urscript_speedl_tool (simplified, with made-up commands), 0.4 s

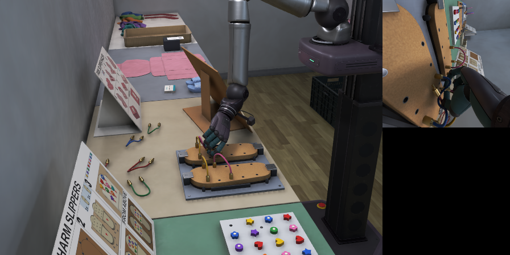R 18 639 1195, -71 70 -11, 13 -2 -99, 0, tips 15 37 105, 23 56 109, 7 46 62, -10 43 56, -22 42 51. Base. Camera 689, -2 42 91, 100 4 0

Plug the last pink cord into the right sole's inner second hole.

speedl(in_tool([0.000, -0.002, 0.000, 0.03, 0.02, -0.01]), a=5)
rq_move(255)
set_thumb([0.000, 0.007, -0.003])
set_index([0.003, -0.007, -0.004])
set_middle([0.000, 0.000, 0.000])
set_ring([0.000, 0.000, 0.000])
set_little([0.000, 0.000, 0.000])
set_base([0.000, 0.000, 0.000])
